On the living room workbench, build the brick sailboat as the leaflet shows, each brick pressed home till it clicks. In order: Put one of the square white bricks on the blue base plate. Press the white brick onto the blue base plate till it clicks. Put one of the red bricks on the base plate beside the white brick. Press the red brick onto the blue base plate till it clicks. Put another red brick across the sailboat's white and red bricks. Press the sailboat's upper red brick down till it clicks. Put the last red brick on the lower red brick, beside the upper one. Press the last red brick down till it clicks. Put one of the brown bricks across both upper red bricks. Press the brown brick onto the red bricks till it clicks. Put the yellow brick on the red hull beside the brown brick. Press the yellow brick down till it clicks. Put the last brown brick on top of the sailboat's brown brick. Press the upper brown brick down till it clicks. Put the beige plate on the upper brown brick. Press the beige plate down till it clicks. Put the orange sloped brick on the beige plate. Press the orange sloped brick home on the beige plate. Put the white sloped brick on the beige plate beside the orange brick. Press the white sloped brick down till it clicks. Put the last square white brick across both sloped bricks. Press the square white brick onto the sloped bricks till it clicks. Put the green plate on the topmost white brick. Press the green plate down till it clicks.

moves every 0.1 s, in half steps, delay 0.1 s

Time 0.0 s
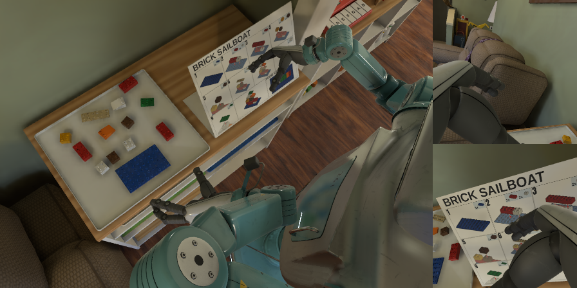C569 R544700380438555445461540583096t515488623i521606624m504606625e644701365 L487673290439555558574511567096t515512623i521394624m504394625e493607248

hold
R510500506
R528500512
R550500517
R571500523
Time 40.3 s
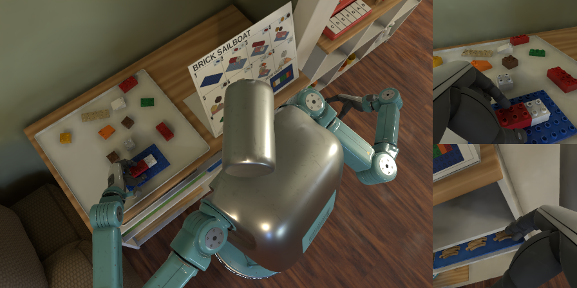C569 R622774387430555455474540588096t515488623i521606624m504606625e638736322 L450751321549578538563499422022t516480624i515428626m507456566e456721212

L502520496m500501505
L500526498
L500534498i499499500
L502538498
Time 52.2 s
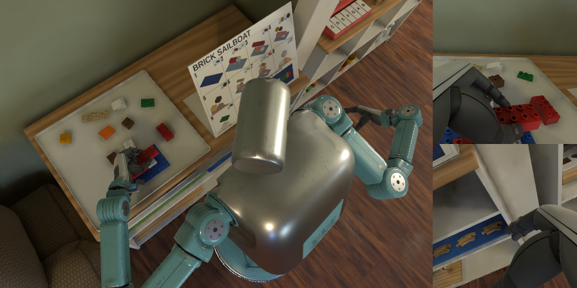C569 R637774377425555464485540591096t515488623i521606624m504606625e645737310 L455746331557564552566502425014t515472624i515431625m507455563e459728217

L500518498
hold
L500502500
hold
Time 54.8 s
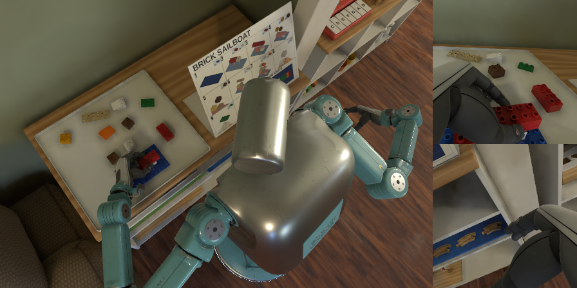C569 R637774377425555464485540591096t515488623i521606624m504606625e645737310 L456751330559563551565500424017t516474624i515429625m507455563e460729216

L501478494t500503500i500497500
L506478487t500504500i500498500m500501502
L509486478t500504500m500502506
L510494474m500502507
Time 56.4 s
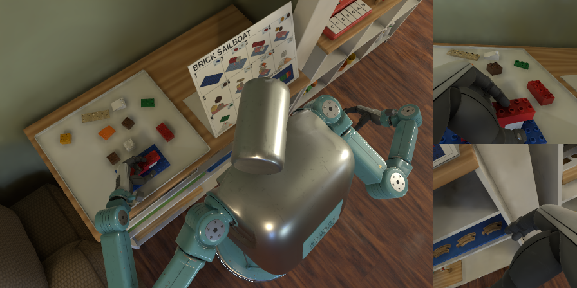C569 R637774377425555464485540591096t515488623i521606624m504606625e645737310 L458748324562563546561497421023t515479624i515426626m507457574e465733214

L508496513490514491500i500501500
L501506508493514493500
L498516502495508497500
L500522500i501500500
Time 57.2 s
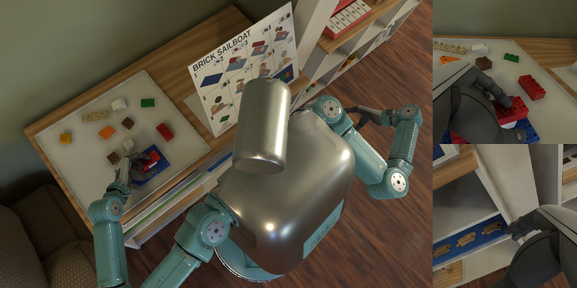C569 R637774377425555464485540591096t515488623i521606624m504606625e645737310 L459749326569562538553492416021t515479624i518430625m507457574e457728218

L506512499493502497500i497495500
L506504499i496494500e493488505
L504502499i495494501
hold
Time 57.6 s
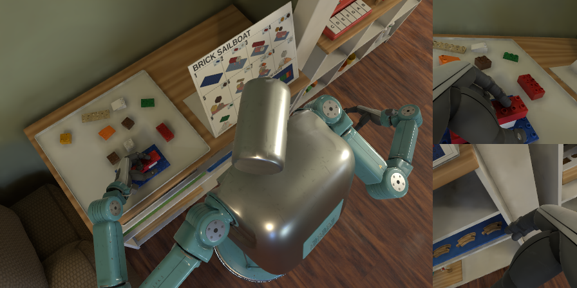C569 R637774377425555464485540591096t515488623i521606624m504606625e645737310 L459749326570562536553490416022t515479624i517428625m507457574e457727218

Li495496501
Li495496500
Li495495500
L500504500t500503500i496493500
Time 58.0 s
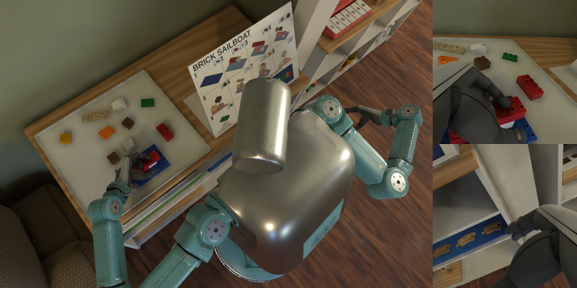C569 R637774377425555464485540591096t515488623i521606624m504606625e645737310 L460748326570562536552490415022t515479624i515427625m507457574e457727218

L500496498i496492500
L500482500i497492500
L500464502498502500500
L508442509498510500500i500501500
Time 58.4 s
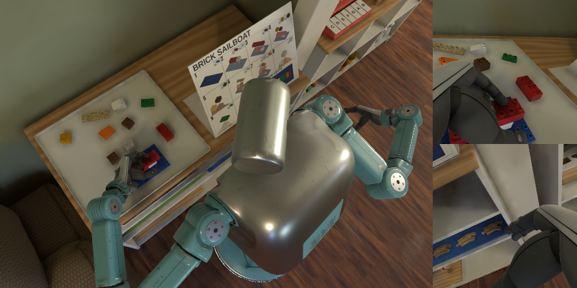C569 R637774377425555464485540591096t515488623i521606624m504606625e645737310 L460745326570562535552489415029t515482624i513420626m507457574e456726219

L517424515500518500500i502504500
L524414524500524500500i502505500
L527412528500526500500
L527424526500522500500
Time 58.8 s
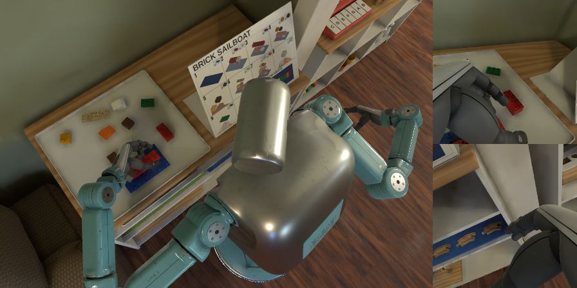C569 R637774377425555464485540591096t515488623i521606624m504606625e645737310 L464729330574562525540489409027t515482624i515424625m507457574e449719225

L519446519500518498500
L512470510502512498500
hold
L500498500500502500500
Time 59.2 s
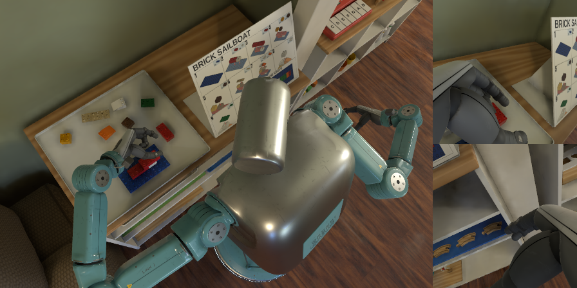C569 R637774377425555464485540591096t515488623i521606624m504606625e645737310 L468719333577562516529489405027t515482624i515424625m507457574e443709232

hold
hold
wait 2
L496502499502498500500
L489502496
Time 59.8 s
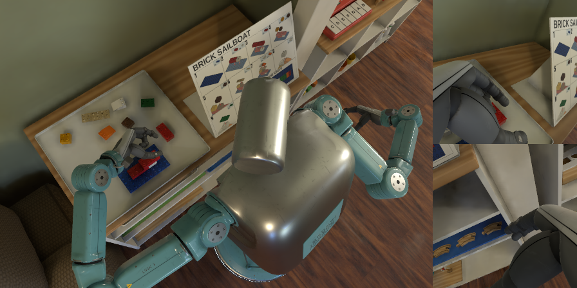C569 R637774377425555464485540591096t515488623i521606624m504606625e645737310 L467719333577562516529488405027t515482624i515424625m507457574e443709233

L483502493502498500500
L476500492502496500500
L472502490504494499500
L469502487506494499500
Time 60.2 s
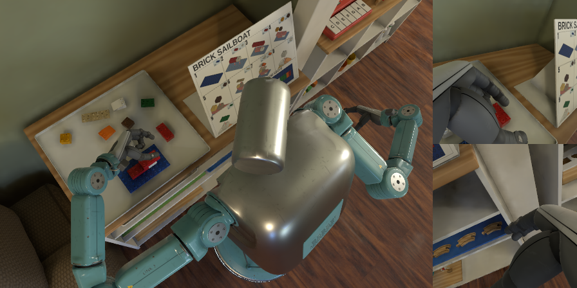C569 R637774377425555464485540591096t515488623i521606624m504606625e645737310 L464719331577562518531490405027t515482624i515424625m507457574e444711231

L467504483506496499500
L463506482506496497500
L461508482508496497500
Re502500500 L463510482510496496500e509536490
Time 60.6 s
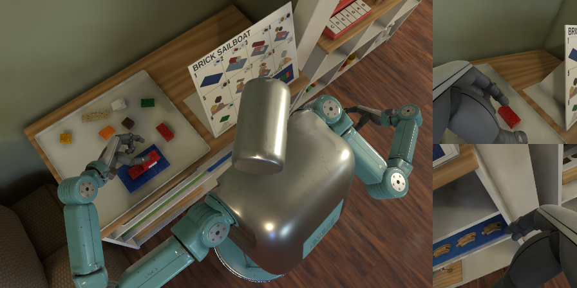C569 R637774377425555464485540591096t515488623i521606624m504606625e645737310 L457720328577560524534493406027t515482624i515424625m507457574e446715228

L463514482512496496500e509544494
L463516486512498496500e506548499
L467518487513502494500e503550506
L472522492513506494500e500550510
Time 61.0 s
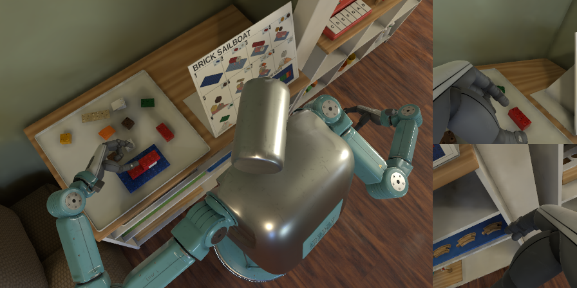C569 R637774377425555464485540591096t515488623i521606624m504606625e645737310 L449723325578555530536500407027t515482624i515424625m507457574e448723226

L476528500515508493500e497550517
L481528507515510493500e492552526
L490528516515514493500e489550534
L496528525515518495500e485548543
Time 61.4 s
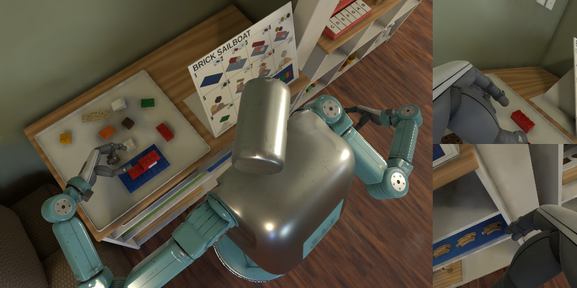C569 R637774377425555464485540591096t515488623i521606624m504606625e645737310 L444727325582548532531508405027t515482624i515424625m507457574e447734230

L504528534516520497500e482542550
L511526543516524497500e478538560
L518522550514528500500e475530567
L525518555515530504500e474520573
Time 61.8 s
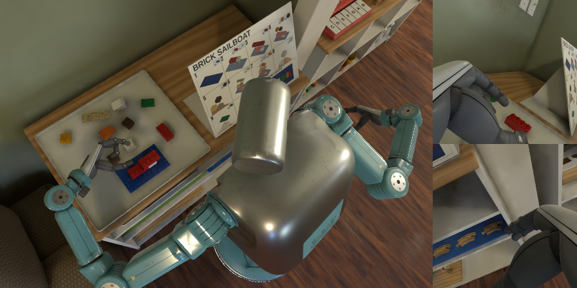C569 R637774377425555464485540591096t515488623i521606624m504606625e645737310 L445733331588542524517519403027t515482624i515424625m507457574e443743241

L532516558513532506500e474510575
L536512559512532508500e473500580
L540510558510534513500e473490582
L542506556507534515500e475478581
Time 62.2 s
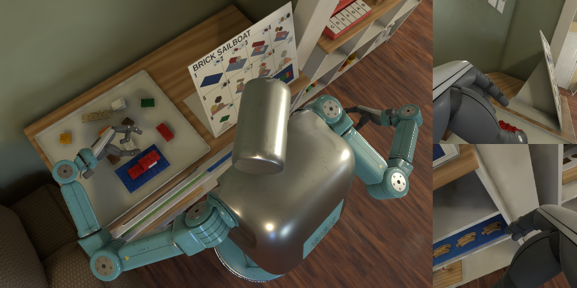C569 R637774377425555463485540591096t515488623i521606624m504606625e645737310 L451736342590544507494528404027t515482624i515424625m507457574e438746257

L543504552505534517500e477470579
L540504548505532519500e480462576
L537504542504532522500e485456571
L534502537502530524500e489450567
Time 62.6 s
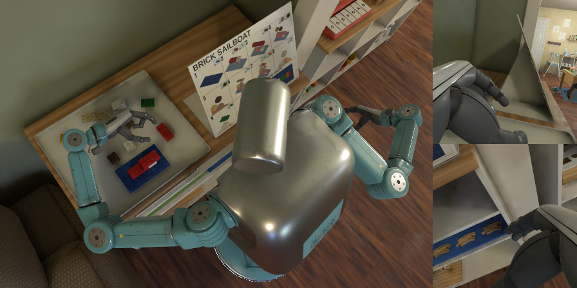C569 R637774377425555463485540591096t515488623i521606624m504606625e645737310 L460738353583554487466530411027t515482624i515424625m507457574e433740274

L530502532500526524500e492448562
L523502527500524524500e495446556
L516500524498522525500e498444549
L511500518498520523500e500444547
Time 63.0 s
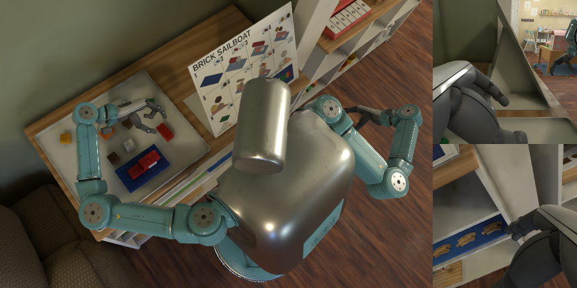C569 R637774377425555464485540591096t515488623i521606624m504606625e645737310 L465739359568568472444523420027t515482624i515424625m507457574e431729288

L507498515498518523500e502448538
L504498512497516521500e505452532
L502498510497512519500e506456525
L497496507499510516500e507462519
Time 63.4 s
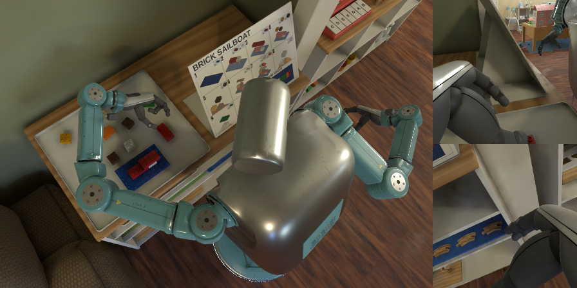C569 R637774377425555464485540591096t515488623i521606624m504606625e645737310 L467739362551577462431511429027t515482624i515424625m507457574e432718296

L497496505498508514500
L496498503498506512500e505474515
L496500503500504510500
L496498503501502506500
